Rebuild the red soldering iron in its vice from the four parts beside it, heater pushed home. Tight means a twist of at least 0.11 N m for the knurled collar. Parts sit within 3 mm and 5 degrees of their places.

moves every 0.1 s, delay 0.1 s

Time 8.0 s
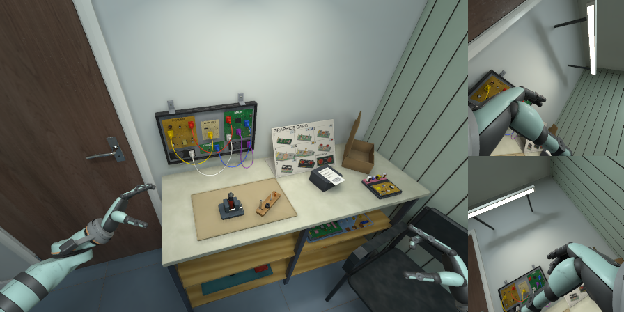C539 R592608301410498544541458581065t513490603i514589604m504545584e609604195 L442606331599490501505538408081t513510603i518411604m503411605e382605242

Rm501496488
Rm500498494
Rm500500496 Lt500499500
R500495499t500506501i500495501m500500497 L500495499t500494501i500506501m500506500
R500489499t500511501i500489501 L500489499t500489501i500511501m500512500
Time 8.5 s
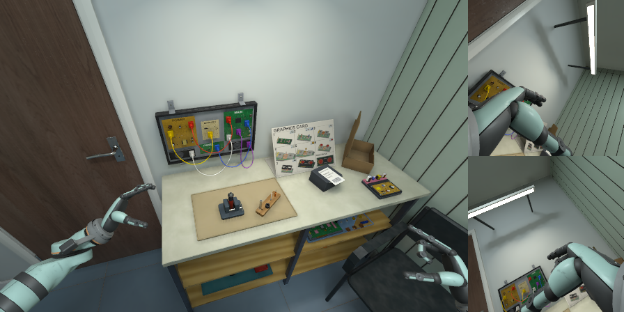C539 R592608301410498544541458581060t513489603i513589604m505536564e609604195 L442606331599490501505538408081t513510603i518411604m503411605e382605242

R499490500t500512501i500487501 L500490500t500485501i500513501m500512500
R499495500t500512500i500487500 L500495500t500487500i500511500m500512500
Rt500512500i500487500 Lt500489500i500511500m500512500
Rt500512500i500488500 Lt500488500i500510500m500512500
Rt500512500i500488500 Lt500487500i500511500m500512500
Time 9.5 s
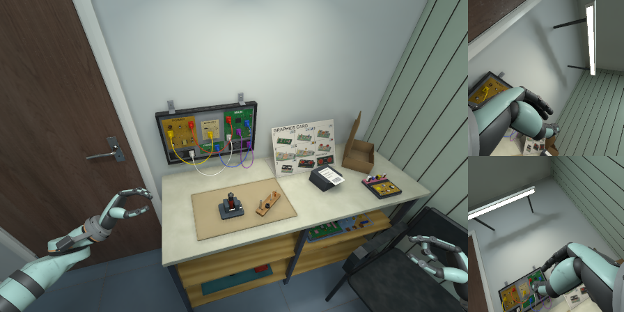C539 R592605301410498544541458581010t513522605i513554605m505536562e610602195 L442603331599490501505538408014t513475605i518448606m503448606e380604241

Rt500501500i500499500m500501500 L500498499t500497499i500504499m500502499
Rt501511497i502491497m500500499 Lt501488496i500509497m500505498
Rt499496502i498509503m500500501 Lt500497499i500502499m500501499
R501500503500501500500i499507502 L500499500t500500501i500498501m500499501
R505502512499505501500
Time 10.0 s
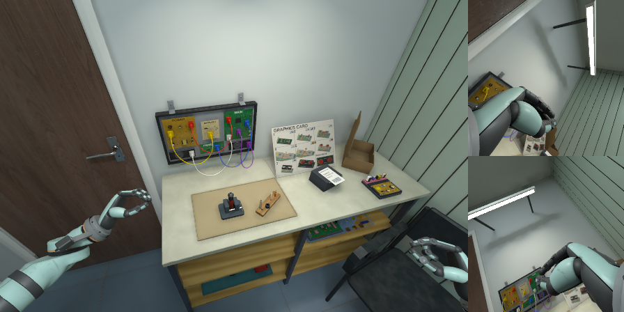C539 R592605302410498544541458581000t513530603i514548604m505537562e610602195 L442602331599490501505538408002t513468603i518455604m504452604e380604241

R509504523498509503500
R513508534496512504500 Li500499500
R516511545494515505500
R518514555492518507500
R516518563489520510500
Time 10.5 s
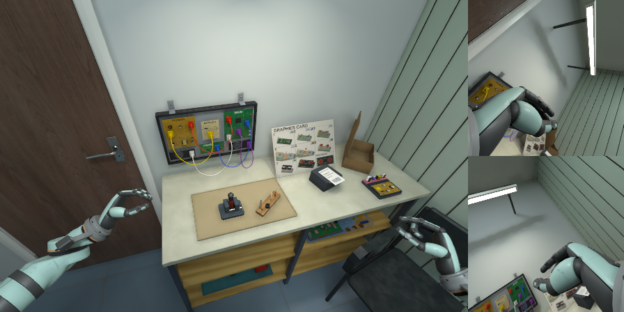C539 R600609320422495562560467573006t512526604i513553605m505537562e608609204 L442603331599490501505538408007t513470605i518451606m503451606e380604241

R510521569486520512500
R501523574482518512500
R488524577479516513500
R472523577475513513500e473505571
R455519573472508511500e469496574
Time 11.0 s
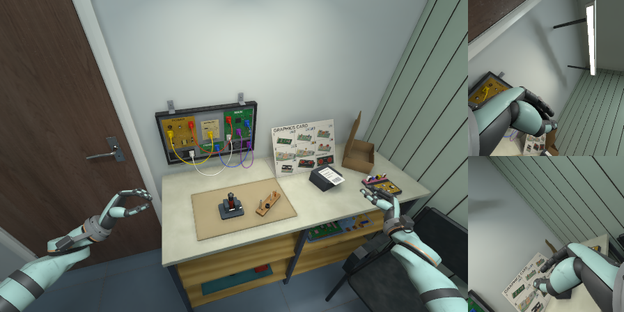C539 R600622361446503584584504554006t512526604i513553605m505537562e599618235 L442603331599490501505538408007t513470605i518451606m503451606e380604241

R439513566470503508500e466487574
R427504555469500505500e463478572
R421497541469497500500e461471566
R424493525470496495500e462466557
R437493510471498489500e464465547
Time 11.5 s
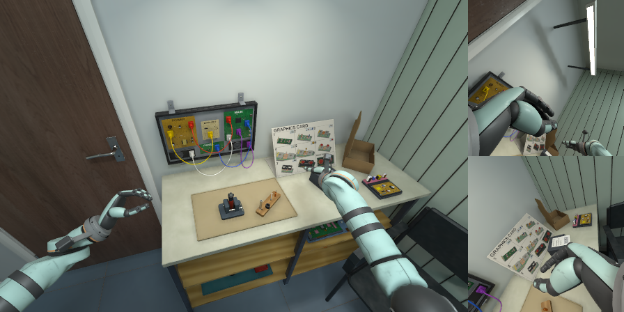C539 R564629391446543572583538540006t512526604i513553605m505537562e581610273 L442603330599490501505538408007t513470605i518451606m503451606e381604240

R455492500475501483500e467466538
R472488494480504479500e470468529
R484484492485506478500e473471523
R491480492489507480500e477474518
R495479493493506482500e480478514
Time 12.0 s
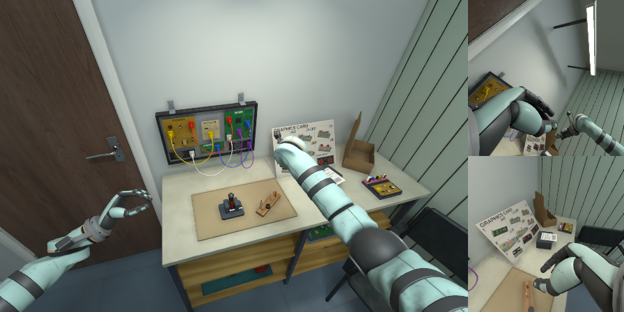C539 R545624390472581551596520522006t512526604i513553605m505537562e564593292 L442603330599490501505538408007t513470605i518451606m503451606e381604240

R498480494495505485500e484482510
R500484495497504489500e488486507
R501490497499502494500
R501495498500501498500
hold
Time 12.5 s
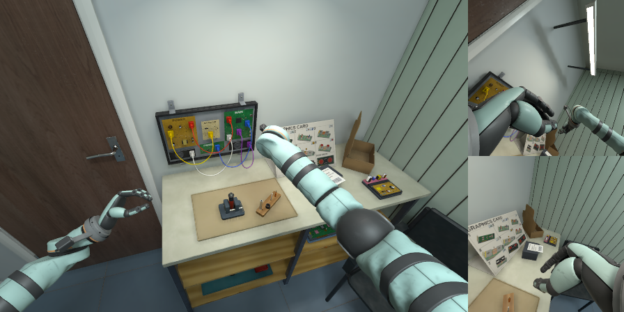C539 R545617388493588547599500514006t512526604i513553605m505537562e557585297 L442603330599490501505538408007t513470605i518451606m503451606e381604240

R501499499500500500500
hold
L502498501501500501500
R501498498 L507497513502501505500
L514496526504503510500
L519496538507504514500
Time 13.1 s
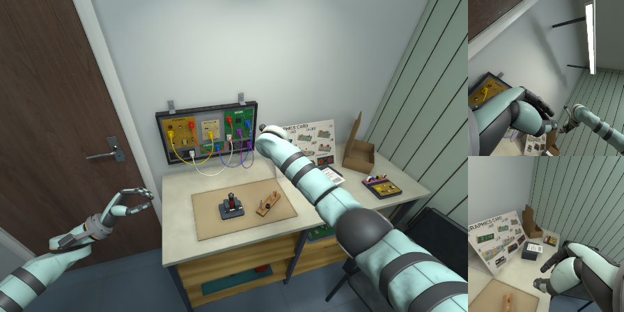C539 R544616388494588547599500514006t512526604i513553605m505537562e556585297 L443603333600493500503539408007t513470605i518451606m503451606e381603244

L523495546508504517500
L524494548508503518500
L525494548509503518500
L525494548509504519500
L525494548508504519500
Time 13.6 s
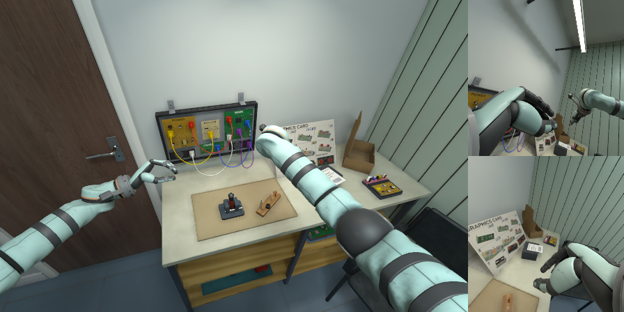C539 R544617388494588546599500514006t512526604i513553605m505537562e557585296 L454602354598519494485549414007t513470605i518451606m504451606e386595273

L525494547508503518500
L524495545508503517500
L520495536507503515500
L515496526505502511500
L508497513503500506500
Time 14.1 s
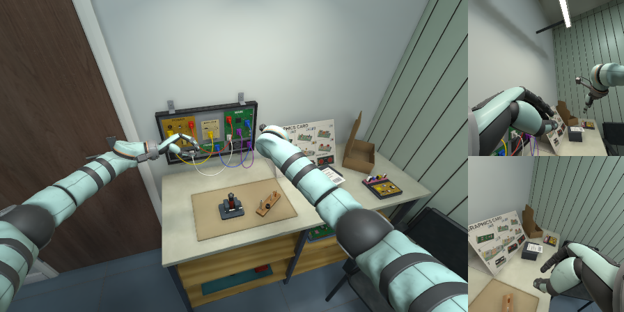C539 R544617388494588546599500514006t512526604i513553605m505537562e556585296 L467601382585552491459553426007t513470605i518451606m504451606e404581299

L503497502
hold
hold
hold
hold
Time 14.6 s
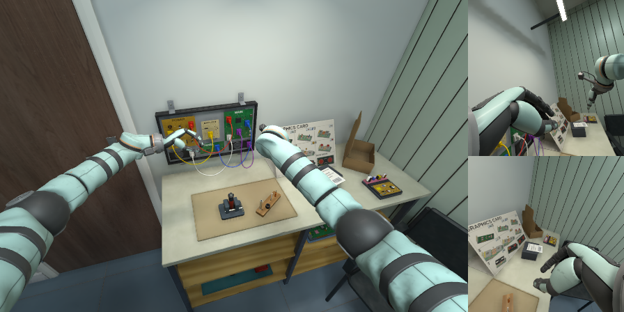C539 R544616388494588547599500514006t512526604i513553605m505537562e557585296 L469601386582557493457553427007t513470605i518451606m504451606e409579303

R502499498 L503498498
L503498497
R502498497 L502498497
hold
hold
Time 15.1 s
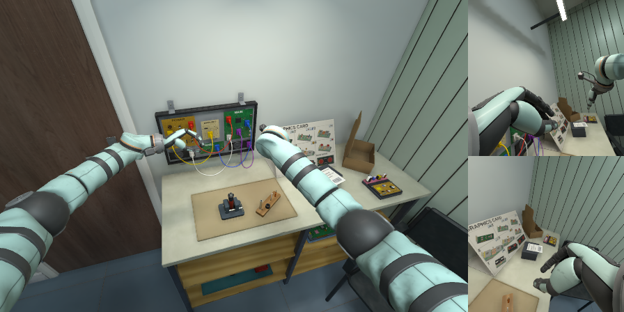C539 R545617387494588547599500514006t512526604i513553605m505537562e557585296 L469601386582557493457553427007t513470605i518451606m504451606e408579302

hold
R501500499 L501499499
R501503498e499503502 L501503498e504506502
R501508498e500510502 L501508498e501511502
R501513498e501516503 L501513498e499515503
R501517499e501520503 L501517499e499518503
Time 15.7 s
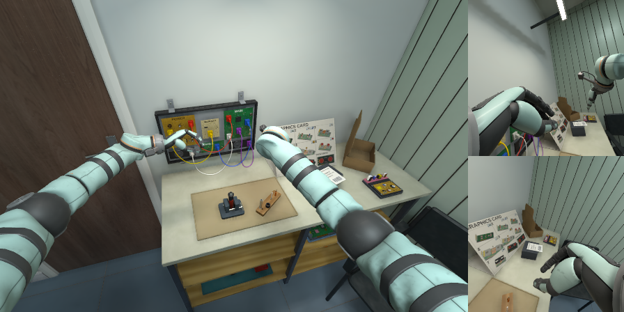C539 R545617387494588547599500514006t512526604i513553605m505537562e557586296 L469601385582557493457553427007t513470605i518451606m504451606e409580302

R501521499e500523503 L502521499e500521503
R501524499e500524503 L501523499e500522503
R501521498e501523503 L501520499e498520503
R501517498499500500500e501523503 L501517498e497519503
R501517498e501523504 L501517498e497520503
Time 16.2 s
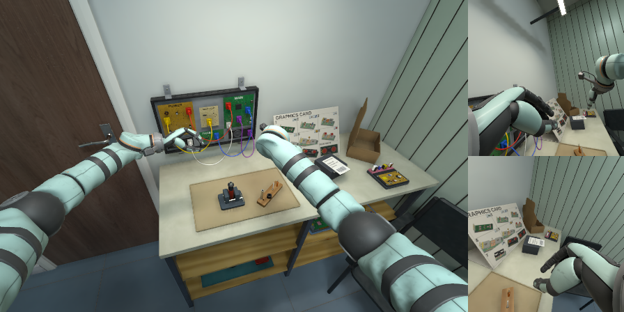C541 R544618383494588546599500514006t512526604i513553605m505537562e558588293 L469603382582557493457553427007t513470605i518451606m504451606e406579299

R501519498e501524503 L501518498499500500500e497521503
R501518499e501524503 L501517498e497520503
R501518499e501524504 L501517498e497520503
R501517499e502524504 L501517499e497521504
R501518498e502526504 L501518499e497521504
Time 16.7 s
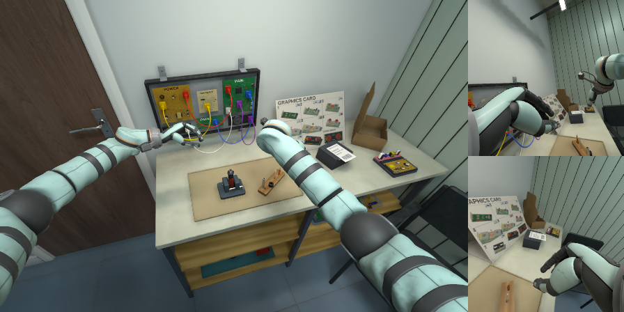C543 R544617379493589545599500514006t512526604i513553605m505537562e558590290 L469602377582557492457552426007t513470605i518451606m504451606e403579295

R500518498e501526504 L501518498e496521504
R501519499e501526504 L501518498e496521504
R501519499e501526504 L501519498e496521504
R501518498e501526504 L501517499e496521504
R501517499e501526504 L501516499e496520504
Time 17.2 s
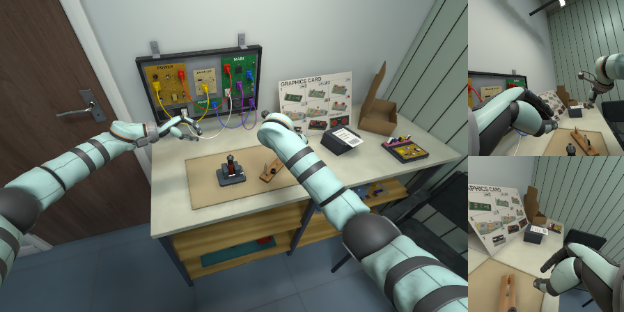C546 R543616373494589545599500514006t512526604i513553605m505537562e559592285 L468600371582557492457552426007t513470605i518451606m504451606e398577290

R501518499e501526505 L501517498e496520504
R501519498e501527504 L501518498e496521504
R500517498e500527505 L501517499e496520505
R500517499e500528505 L501517498e495520505
R501517499e499529505 L501517498e494520505
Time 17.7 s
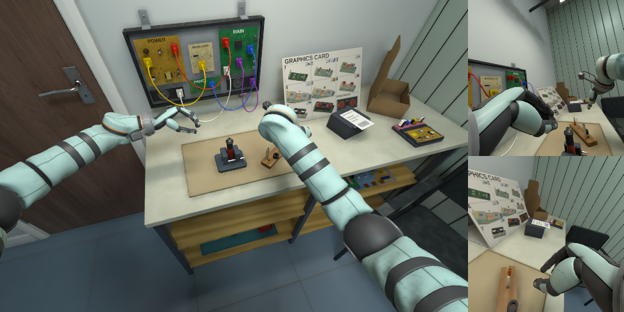C549 R542613366493589545599500514006t512526604i513553605m505537562e559594280 L467597364582557492457552426007t513470605i518451606m504451606e394574285

R501516499e499529505 L501516498e494520505
R500513499e499528506 L500512498e494518505
R500508498501500500500e498524506 L501507498501500500500e494513505
Re499514504 L501502498e497506504
L501498498
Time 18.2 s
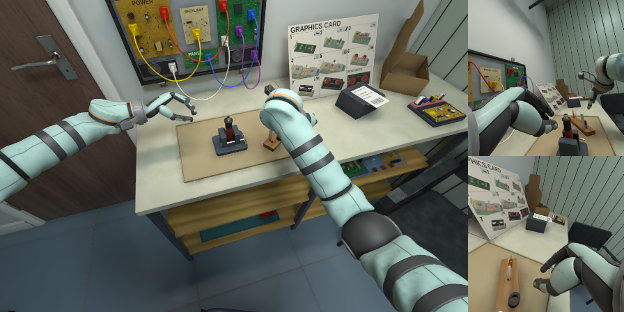C553 R541606357493589546599500514006t512526604i513553605m505537562e557596274 L466591356582557493457552426007t513470605i518451606m504451606e388568278

R501498498
hold
hold
hold
R499506508500494500500 L502500507
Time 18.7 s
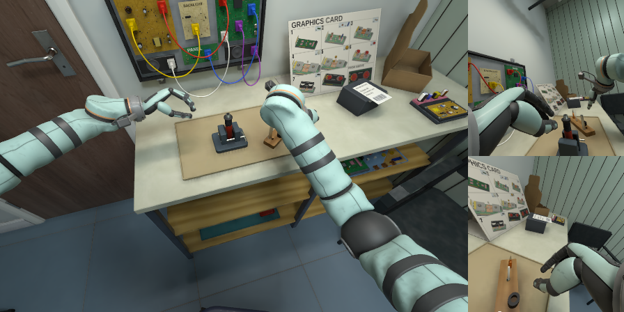C553 R541605357493588546599500514006t512526604i513553605m505537562e557596274 L466589355582557493457553427007t513470605i518451606m504451606e387567278

R498513516500489500500 L504499514
R498517521500486500500 L506500519
R498518522500485501500 L506500523
R498518521500485501500 L506499522
R498517519501486500500 L506499520
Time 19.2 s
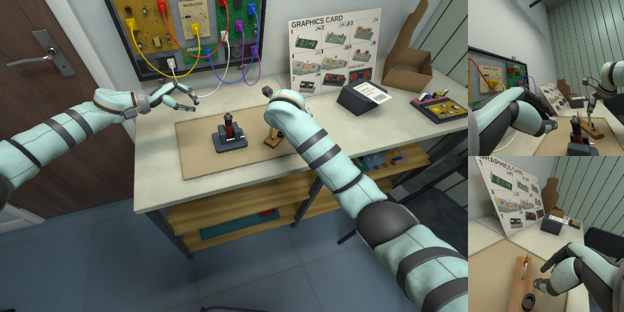C553 R540611365486589544595499530006t512526604i513553605m505537562e564591277 L468590362582557493457553427007t513470605i518451606m504451606e394568284

R498515513501492500500 L504499516
R499513507500497501500 L503499512
R499507503 L502499506
hold
R500499498
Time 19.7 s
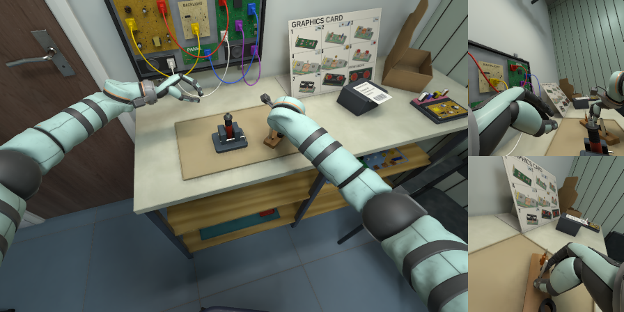C553 R538620373479588542589500545006t512526604i513553605m505537562e565587279 L470590372582557493457553427007t513470605i518451606m504451606e403567290

hold
hold
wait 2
R500499498 L500498497
hold
hold
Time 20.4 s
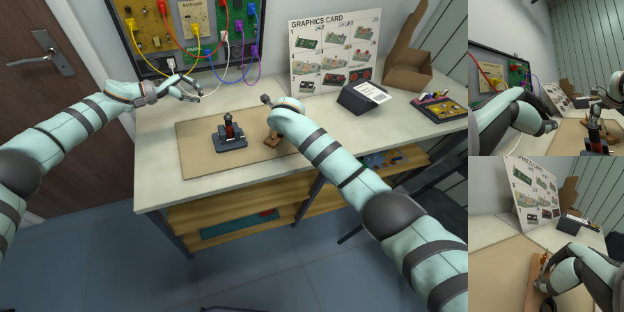C553 R538620373479588542589500545006t512526604i513553605m505537562e565588279 L470590372582557493457553427007t513470605i518451606m504451606e403567290

R501499499
L501499499
Rt500505500i500495500
hold
Rt500505500i500494500
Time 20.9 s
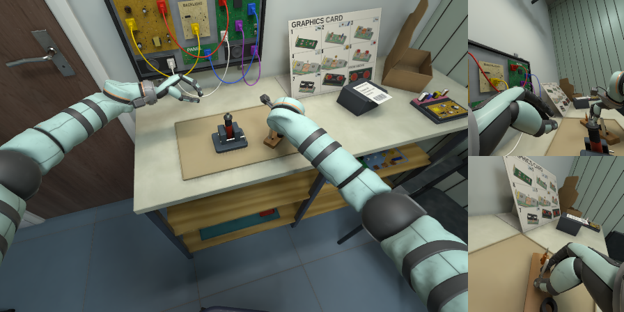C553 R538620373479588542589500545003t512528605i513551606m505537562e565588279 L470590372582557493457553427007t513470605i518451606m504451606e403567290

Rt500505500i501494500
Rt500504500
Rt500505500i500499499
R500495498t501503499i501494498
R500487499500499500500t501506497i502490496m500500498
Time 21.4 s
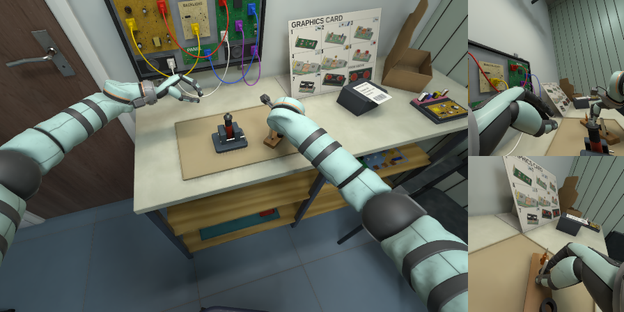C553 R538620373479588542589500545000t513533605i513547606m505537562e565588279 L470590372582557493457553427007t513470605i518451606m504451606e403567290

R496479498500496500500t501507497i502489497m500500497e505493504
R489474495500490500500t501506498i501493498e507492504
R481473494500485500500m500500497e505494503
R474474493500483500500e502493503
R470477492500483500500m500500497e499493504
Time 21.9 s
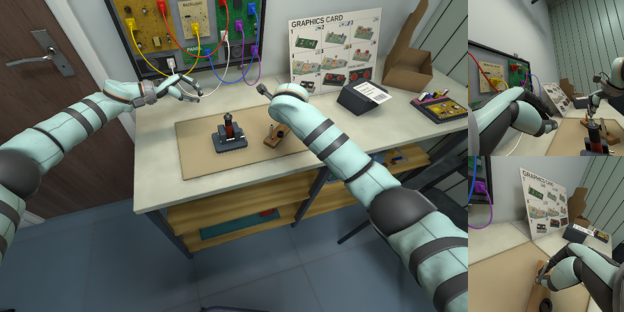C553 R531608371472588538580500559000t512532604i514545606m505537559e567585280 L470590372582557493457553427007t513470605i518451606m504451606e403567290

R470477492500483500500t501507498
R470478491500483501500i501493497m500500497
R469477491500483501500t502508497
R469478492500483500500
R469479492500483500500m500501498
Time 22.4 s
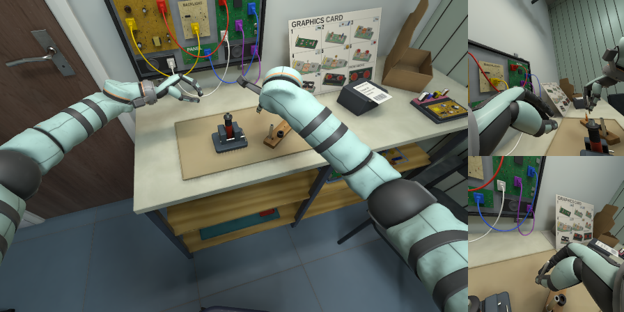C553 R513597367462588527557500582000t513533604i514545605m505537555e566582282 L470590372582557493457553427007t513470605i518451606m504451606e403567290

R468482491500483501500
R466486491500483501500i501492498e491489506 L501498498
R469492492500485501500i501492497
R475498493500488500500i501491497
R483501494500492500500
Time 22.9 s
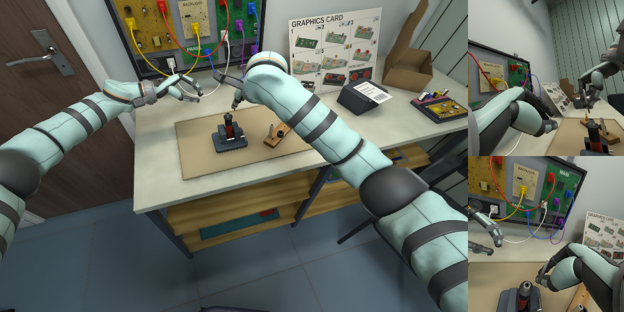C553 R495590362455588514530500596000t513533604i514545606m505538553e561576285 L470590372582557493457553427007t513470605i518451606m504451606e403567290

R493500497500496501500i501492497
hold
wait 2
R501498498
hold
R500499497503500499500
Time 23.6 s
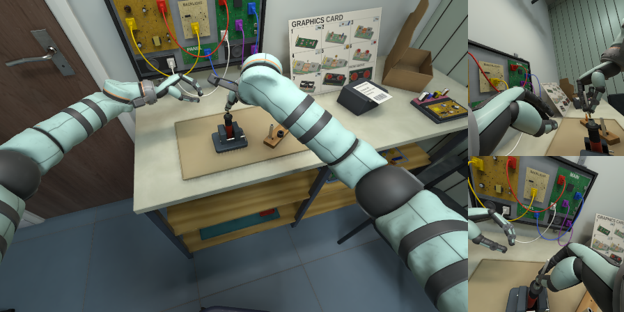C553 R492591361454588511524500597000t513533604i514545606m505538553e559576286 L470590372582557493457553427007t513470605i518451606m504451606e403567290

R499499496505500498500
R500500497504500499500
R500501498
R501501499500500500500
R501502499
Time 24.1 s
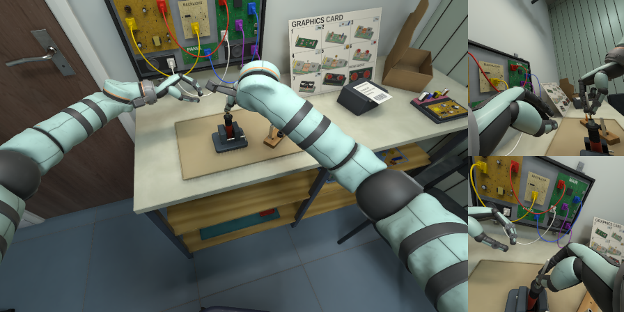C553 R491591361456588516524494597000t513533604i514545606m505538553e560578285 L470590372582557493457553427007t513470605i518451606m504451606e403567290

R501503499
R501504498
R501505498
R501505499
R501505499
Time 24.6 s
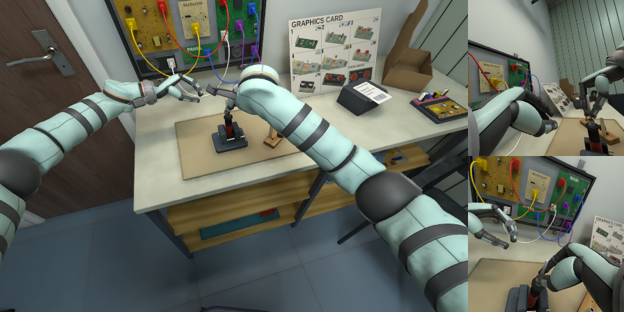C553 R491593361456588516524495597000t513533604i514545606m505538553e560579285 L470590372582557493457553427007t513470605i518451606m504451606e403567290

R501504499
hold
hold
R501500499t500506498i501494498
R501499499t500502499i500498499
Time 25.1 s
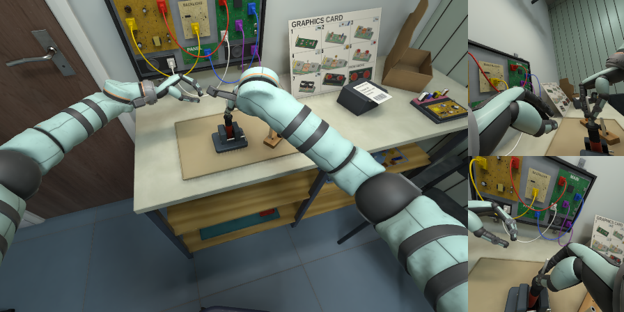C553 R491594361456588516524495597000t513533604i514545606m505538553e560579285 L470590372582557493457553427007t513470605i518451606m504451606e403567290

Rt500499500i500501500
R500497499t500499500i500501500
R500491498502500499500t500498500i500502500
R501484498505500498500t500498500i499503500
R501479498506500498500t500494500i499507500m500500501
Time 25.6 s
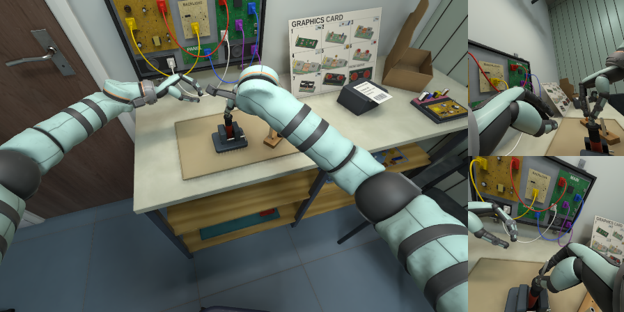C553 R491593361456588516524494597000t513531604i514546606m505538553e560579285 L470590372582557493457553427007t513470605i518451606m504451606e403567290

R500480498505500498500t500493500i499508500m500501503
R501488498t500495500m500500504
R501495498i500503500m500499506
Rm500498504
Rm500500502
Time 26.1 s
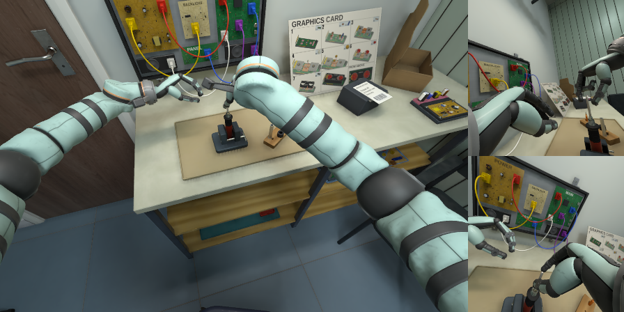C553 R492586361459588523524486596009t513524604i513555606m505538558e560577285 L470590372582557493457553427007t513470605i518451606m504451606e403567290

R499499499m500500502
R494499499
R488499499
R488499495m500500501
R491499492m500500501e496499500
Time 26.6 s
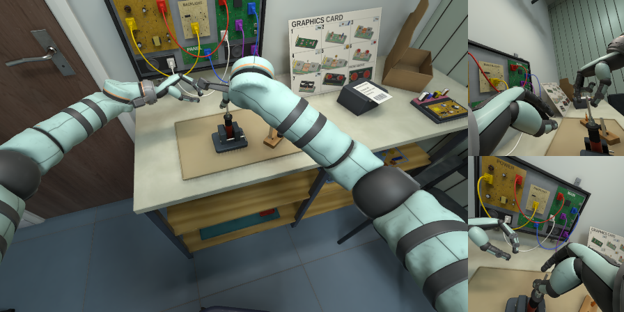C553 R488586361459588523524487596009t513524604i513555606m505537561e557576286 L470590372582557493457553427007t513470605i518451606m504451606e403567290

R496501493e499499500
R500503497
R501503498
R501504498
R501505499
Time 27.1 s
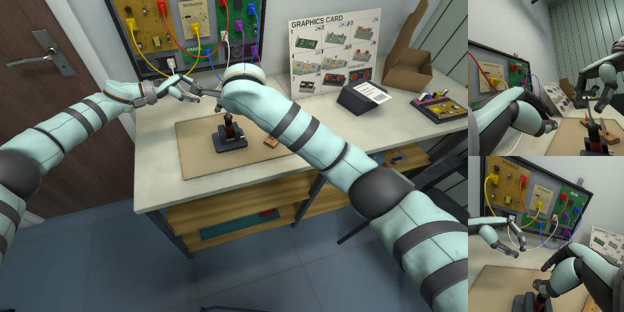C553 R486588359459588523524486596009t513524604i513555606m505537562e557577285 L470590372582557493457553427007t513470605i518451606m504451606e403567290

R501507499m500500501
R501510500
R501513500
R501516500
R500519501
